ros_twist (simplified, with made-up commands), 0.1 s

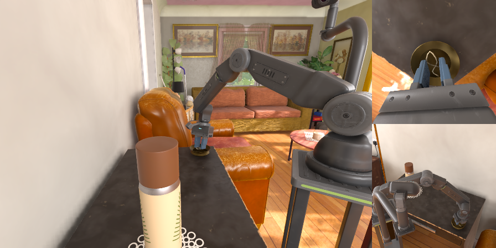R 476 -212 44, 2 28 -96, 100 -7 0, 24. Camera 119 504 385, 50 -82 -27, -85 -52 -1

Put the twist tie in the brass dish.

twist: {linear: {x: -0.005, y: -0.004, z: -0.009}, angular: {x: 0.00, y: 0.00, z: 0.00}}
gripper: {position: 0.039}
